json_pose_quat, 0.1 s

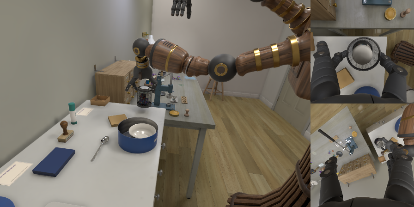R 667 26 1347, 0 0 -100, 0 100 0, 126, tips 0 -75 145, 23 74 147, 0 74 147, -23 74 147. L 766 196 978, 13 -35 -93, -94 -35 0, 71, tips 0 49 145, 23 -88 140, 0 -41 147, -23 -88 140. Camera 297 906 1274, 45 -80 -40, -86 -51 7
{"right": {"position": [0.667, 0.026, 1.347], "rotation": [0.001, 0.000, -1.000, 0.000], "gripper": 0.126, "thumb": [0.000, -0.075, 0.145], "index": [0.023, 0.074, 0.147], "middle": [0.000, 0.074, 0.147], "ring": [-0.023, 0.074, 0.147]}, "left": {"position": [0.766, 0.196, 0.978], "rotation": [0.109, 0.805, -0.561, 0.157], "gripper": 0.071, "thumb": [0.000, 0.049, 0.145], "index": [0.023, -0.088, 0.140], "middle": [0.000, -0.041, 0.147], "ring": [-0.023, -0.088, 0.140]}}

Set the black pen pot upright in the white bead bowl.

{"right": {"position": [0.666, 0.027, 1.347], "rotation": [0.000, 0.001, -1.000, 0.000]}, "left": {"position": [0.752, 0.219, 1.014], "rotation": [0.108, 0.809, -0.556, 0.158], "gripper": 0.056, "thumb": [0.000, 0.033, 0.144], "index": [0.023, -0.090, 0.140], "middle": [0.000, -0.016, 0.142], "ring": [-0.023, -0.081, 0.144]}}
